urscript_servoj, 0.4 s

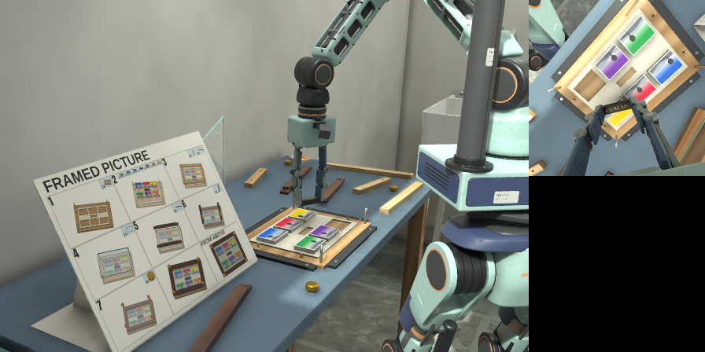R joints -31 43 50 120 -51 42 -88, 161 395 85, 0 0 -100, -38 92 0, 51. Torso joints 386. Base. Camera -1103 680 516, 95 -13 -29, -13 -99 2
servoj([-0.5352, 0.7487, 0.8780, 2.0870, -0.8953, 0.7411, -1.5334])
rq_move(161)
set_torso([0.386])
set_base([0.000, 0.000, 0.0000])

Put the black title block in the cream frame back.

servoj([-0.6426, 0.8534, 0.9042, 2.0828, -1.0497, 0.7516, -1.7948])
rq_move(180)
set_base([0.000, 0.000, -0.0001])
